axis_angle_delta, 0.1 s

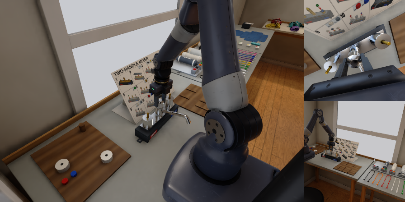R 396 -177 142, 0 0 -100, -20 -98 0, 40. Base. Camera 56 388 655, 45 -65 -61, -81 -59 3

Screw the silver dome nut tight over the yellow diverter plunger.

position: 0.0 0.0 0.1; gripper: 5.0
base: 0.0 0.0 0.0
